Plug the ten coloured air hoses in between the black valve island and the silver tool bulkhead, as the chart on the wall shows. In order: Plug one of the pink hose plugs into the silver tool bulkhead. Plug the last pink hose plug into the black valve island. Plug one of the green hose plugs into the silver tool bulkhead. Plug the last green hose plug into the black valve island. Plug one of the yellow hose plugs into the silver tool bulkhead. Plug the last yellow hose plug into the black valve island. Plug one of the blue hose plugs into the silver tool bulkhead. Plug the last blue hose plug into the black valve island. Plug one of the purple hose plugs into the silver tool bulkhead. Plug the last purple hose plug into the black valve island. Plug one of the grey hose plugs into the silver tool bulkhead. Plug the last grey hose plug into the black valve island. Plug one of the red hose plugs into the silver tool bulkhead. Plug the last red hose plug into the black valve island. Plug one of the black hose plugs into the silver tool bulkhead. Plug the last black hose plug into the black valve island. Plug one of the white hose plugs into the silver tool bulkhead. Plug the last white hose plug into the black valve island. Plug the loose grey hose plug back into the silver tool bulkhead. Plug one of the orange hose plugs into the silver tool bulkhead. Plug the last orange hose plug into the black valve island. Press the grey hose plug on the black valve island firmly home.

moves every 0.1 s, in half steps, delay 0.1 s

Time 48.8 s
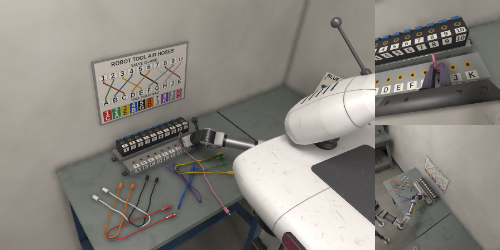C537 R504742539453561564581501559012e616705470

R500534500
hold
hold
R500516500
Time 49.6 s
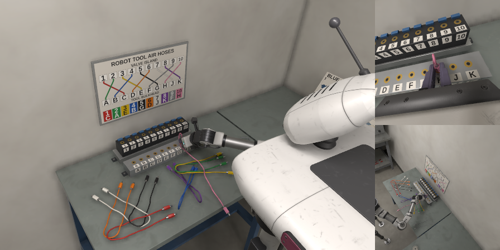C537 R504743539454562563581501559012e616705471

R500498498500500500512
R500500498
hold
hold
hold
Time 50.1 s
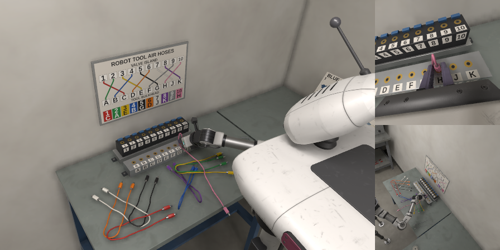C537 R504743539453562563581501559024e616705471

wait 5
R500502500
hold
hold
hold
R509484485500500498500
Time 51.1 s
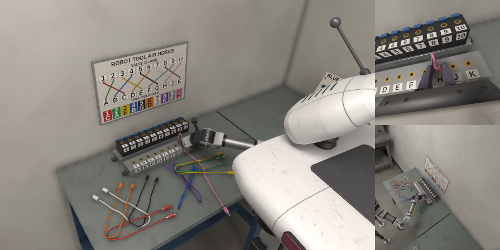C537 R504743539454562563581501559024e616705470

R520462469496500496500
R535434452487500491500e530430496
R547420437481500485500
R558422423475500481500
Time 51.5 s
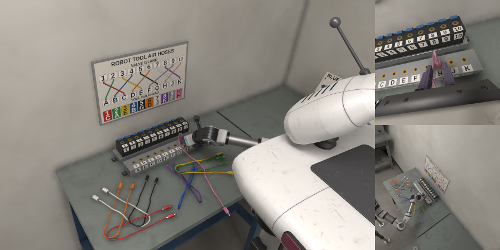C537 R508736533456566560581501559024e620698470

R567436410471502480500
R578454399471502480500
R584466391473500482500
R584474393473500483500
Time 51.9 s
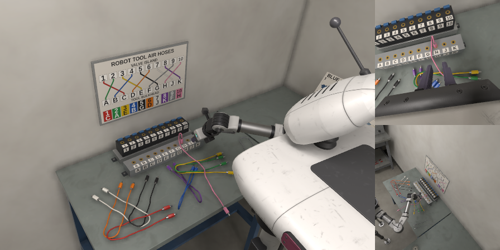C537 R522722515466581547581500558024e629681465

R578476399475500483500
R563482418479500485500
R545488441485500489500
R522494471492500494500
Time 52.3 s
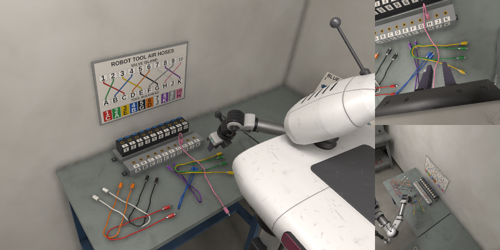C537 R538717495476591534581500558024e640673454

R507498490
hold
hold
R498500504498488498500
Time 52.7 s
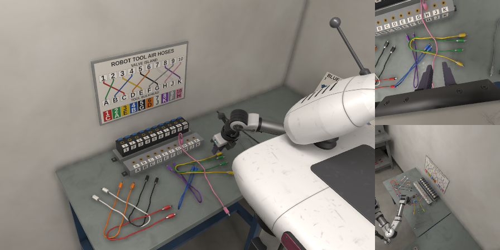C537 R541716491478593531581500558024e641672452

R494502508496474496500
R491502513494458494500
R487502515494446494500
R485502517494440492500
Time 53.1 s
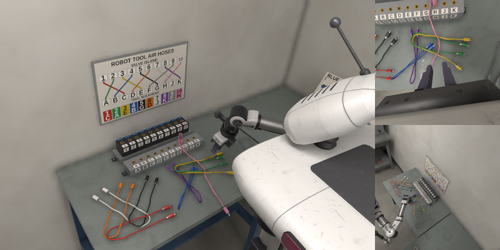C537 R539716493475594522566500575024e640673453

R485502517493436490500
R485502517495434488500
R485500517497432488500
R485500519497432488500
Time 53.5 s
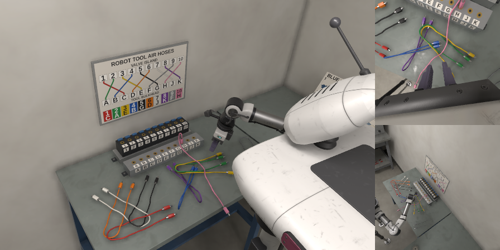C537 R536717496475597506525500597024e635676459

R485502519499434488500
R485502519501434488500
R485502517501434488500
R485502517503434488500
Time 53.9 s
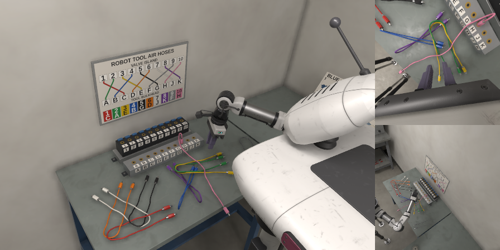C537 R533717500483598496477500597024e626675467

R483502517505434490500
R483500519505434490500
R485500519508434492500
R485500517510434491500
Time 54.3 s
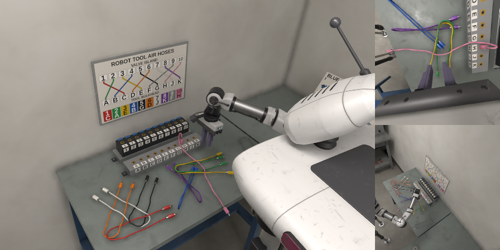C537 R529717504493600493434501575024e617674473

R485502517510434491500
R485502517510432493500
R485502519510432495500
R485500519512434497500
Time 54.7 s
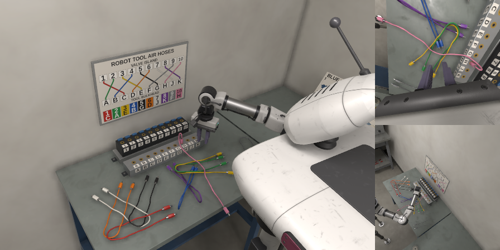C537 R526718507500600499407500536024e610673476

R485500517512434497500
R485502517512434499500
R485502519512434501500e498510502
R485502519510434501500e500516502
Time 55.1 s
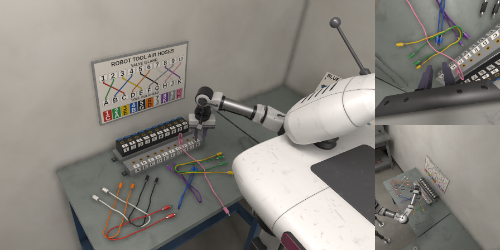C537 R523718511499600507401500488024e608673477

R485502517510434503500
R483502517510434505500
R485506517510436505500
R487522517508444506500
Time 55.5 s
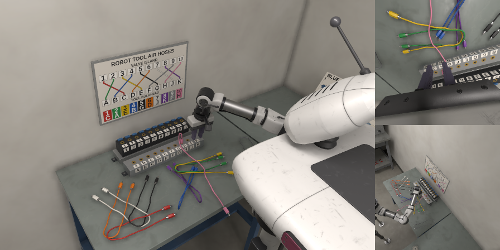C537 R520718514492599512414500448024e608676477

R491542513506454506500
R494572508504470504500
R496590504502484502500
R498586500
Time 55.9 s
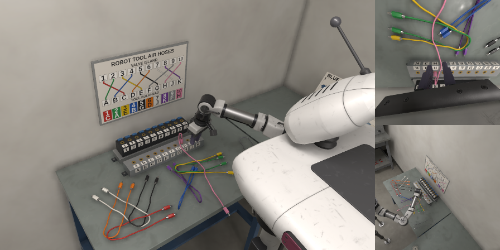C537 R518729517484598513437500422024e610683476

R500564498
R500534500e500526498
R500512500e498510500
Re500502500
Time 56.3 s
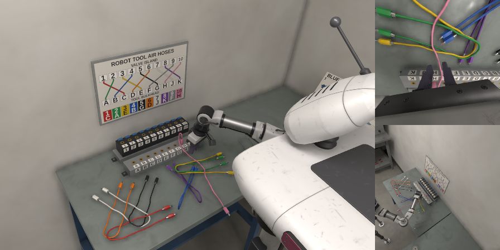C537 R517741517484598513438500422024e611690476

hold
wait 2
R500498500
hold
hold
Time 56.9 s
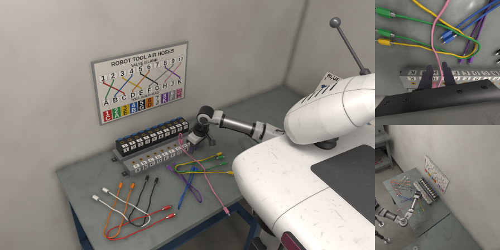C537 R517741517484598513438500422024e611691476

hold
R506500494500512500500
R509498483500524500500
R513498473500540500500
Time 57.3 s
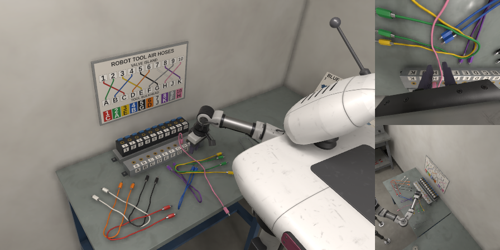C537 R518741517484598513436500424024e611690476

R516498465500552500500
R520498459500560500500e512500493
R522498457500564500500e512506493
R519498455500566500500
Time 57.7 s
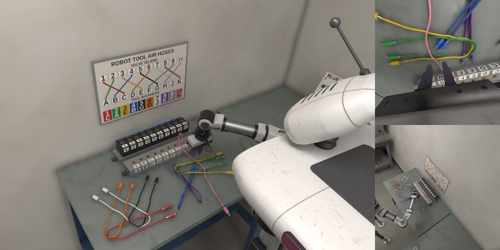C537 R521740510490598518413500450024e614690474

R519498455500566500500
R520498457500566500500
R520500457500566500500
R520498457500566500500e498488502
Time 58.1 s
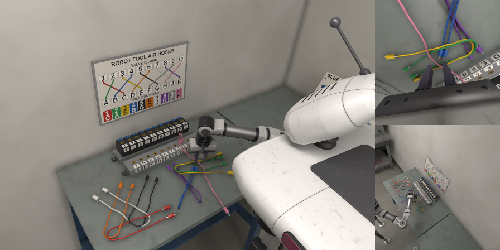C537 R526740500499598521400500496024e615690474

R519498455500564500500e502468502
R519498455500564500500
R519498455500566500500
R520500457498566502500
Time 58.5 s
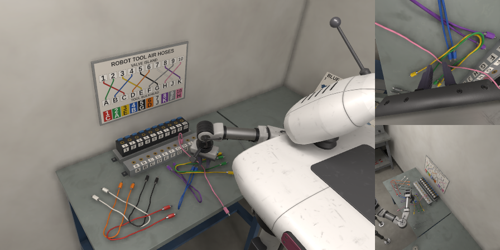C537 R530739491509598519409500542024e615686474

R520500457500566502500
R522500457500566500500
R521502455500564500500
R520504457500564500500
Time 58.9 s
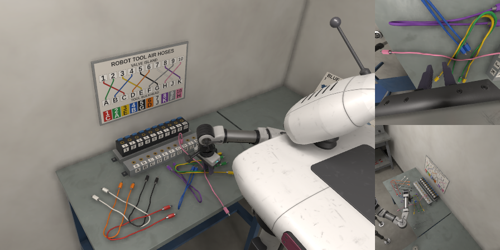C537 R535739482516598513439500579024e615687474

R519504455498566500500
R522504457498566500500e512392491
R522504457500566500500e513366487
R524502457502566500500
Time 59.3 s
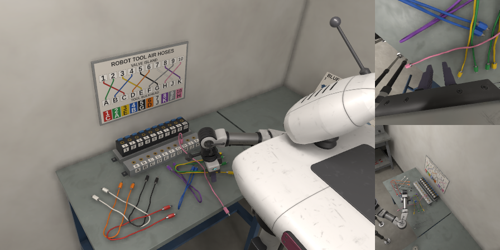C537 R539740473520598503481501598024e618682473

R519508453498566502500
R520502459500566502500
R519504455500564500500
R519504455500564500500
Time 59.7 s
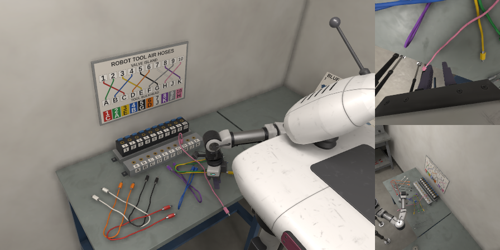C537 R543741464519598494529500596024e622673469

R522506457498564500500
R520504459498564500500
R518504461500560500500
R514504467500546500500
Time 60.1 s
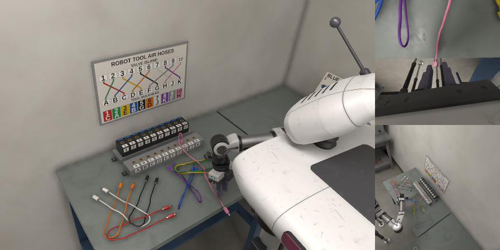C537 R548742454515598485569500572024e629673464

R511502477500532500500
R505500490500518500500
R502500496
hold
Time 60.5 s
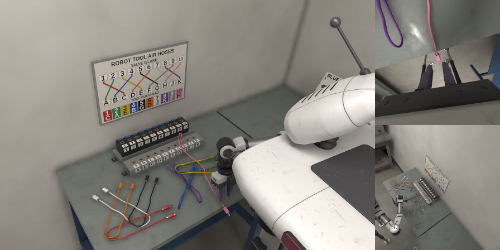C537 R550742449511598482585500552024e634672460

hold
R504528496488498493500e489522515
R508554492477496487500e474538528
R507568490475494485500e468546532
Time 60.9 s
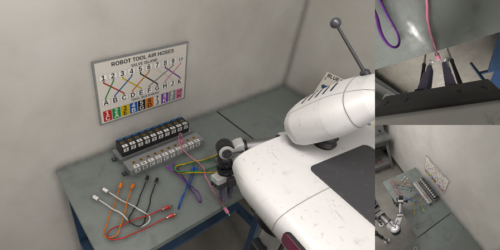C537 R551746449514596477585500553024e633674461

R508564492479496485500
R506550494485498491500
R502532500494498494500
R500514500498500498500
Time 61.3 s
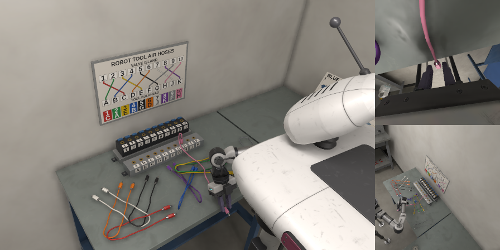C537 R552758447523591465584500555024e627682466

R500504500
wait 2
R500500500500500500476
R500500502
hold
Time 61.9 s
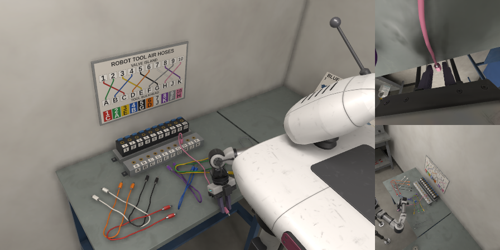C537 R552759447523590464584500555024e626683467

hold
hold
hold
hold
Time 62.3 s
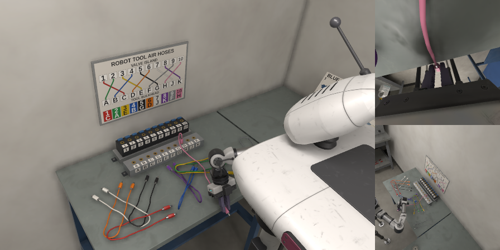C537 R552759447523590464584500555014e626683467

hold
R500478500502498502500
R498452502506498504500
R495424510515500509500
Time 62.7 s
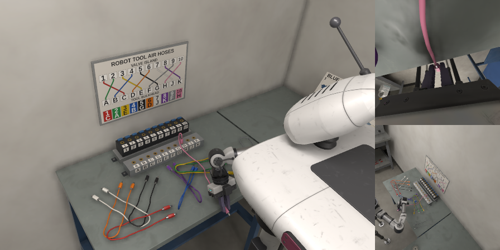C537 R552758447523591465583500555014e627682467

R491410525521500513500e525450475
R483412551523500517500
R474422578525498517500
R465432596525498517500
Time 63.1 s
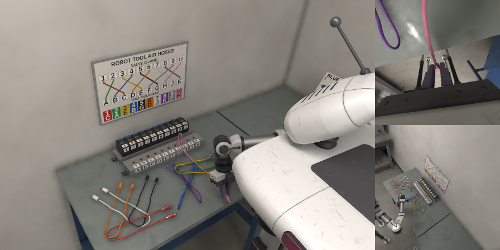C537 R550740453515596478583500555014e631672462

R462438606525500517500
R460444612525500517500
R463450616527498518500
R467464620533498520500
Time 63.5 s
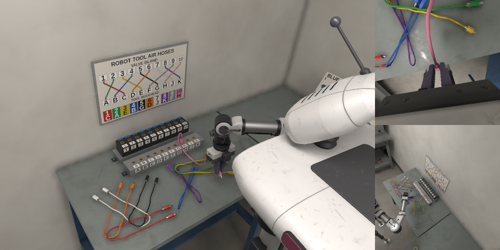C537 R542727474503600495583501556014e630667462

R469476624535500524500e506518500
R471482628538500526500e504530502
R469486630539498524500
R465486628537498522500
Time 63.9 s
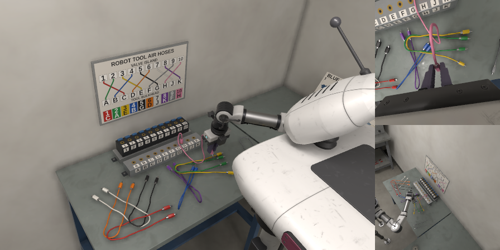C537 R535721500486597518582501557014e629669463

R461486624531498520500
R455482623525500519500
R451480621523500517500
R447480619521500515500
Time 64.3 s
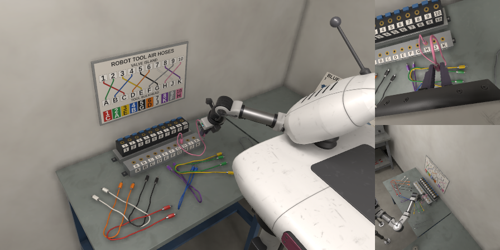C537 R528718523474589536582500558014e625674467

R445480619521500513500
R445482617521500513500
R444490615521498513500
R448508605523498515500
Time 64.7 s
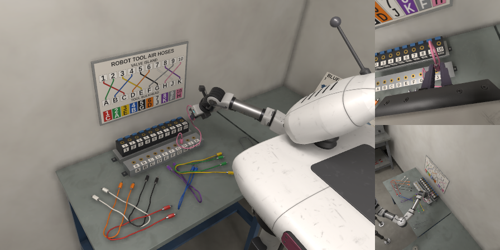C537 R515713551464579550582501558014e613677475

R451530591523500515500
R462550564519500511500
R472556540513500509500
R485548521508500506500
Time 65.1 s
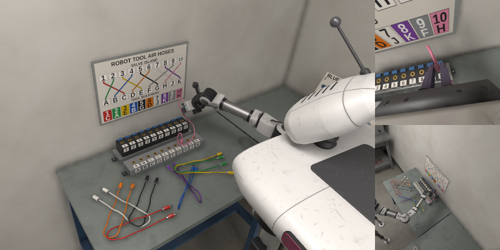C537 R505718569457568559581500558014e602685480

R494538508
R498520502502500502500
hold
R500502498
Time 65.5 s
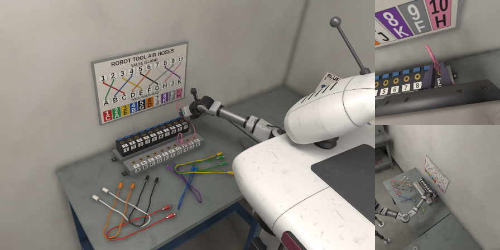C537 R503725572455564562581500558014e601691480

hold
hold
R502508502
R502518502
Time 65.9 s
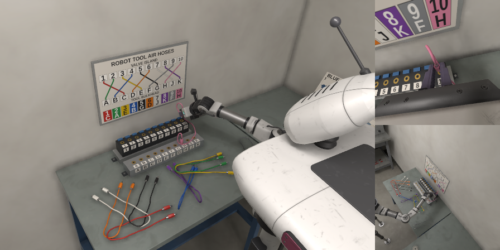C537 R503725572455564562581501558014e601691480

R502522502
R500522500
R500524500
R500524500
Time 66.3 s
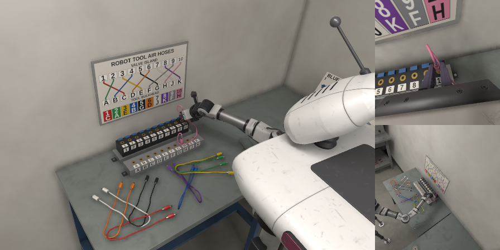C537 R503730572455564562581501558014e601693480

R500516500
hold
hold
hold
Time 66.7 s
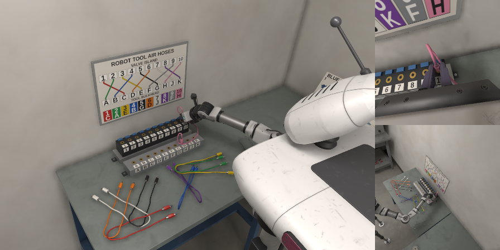C537 R503732572454563563581501558014e601695479

R500518500
R500530500
R500536500
R500542500
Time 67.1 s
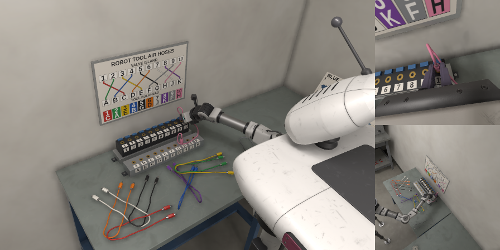C537 R503732572454562563581500559014e601696479

R500540500
hold
hold
R500516500
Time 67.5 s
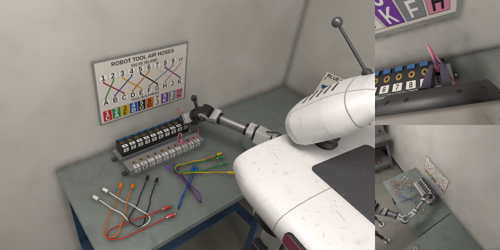C537 R503733572454561564581500559014e601697479

R500500500
R500496500
hold
hold
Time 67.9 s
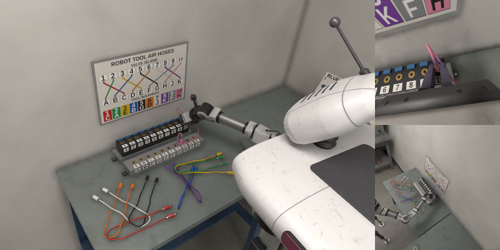C537 R503733572455564562581501558014e601696479

R500498498500500500510
R502500498
hold
hold
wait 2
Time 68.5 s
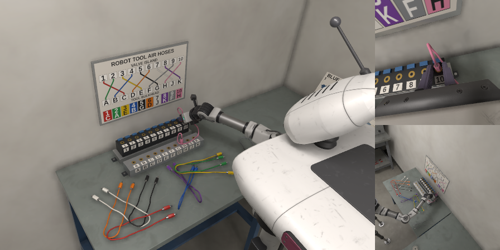C537 R503733572455564562581501558024e601696479

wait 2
R509484487500498498500
R520464471498496498500
R535440452494490494500
R546428435487484491500
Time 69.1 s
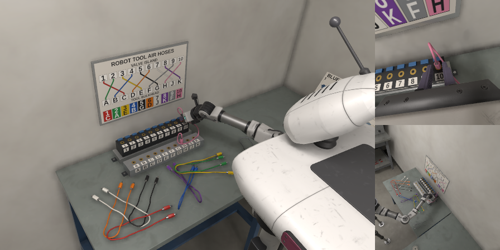C537 R505730569455565561580500560024e604694478

R556424425483476487500
R561432418479468483500
R567460410477462477500
R571490406476458473500
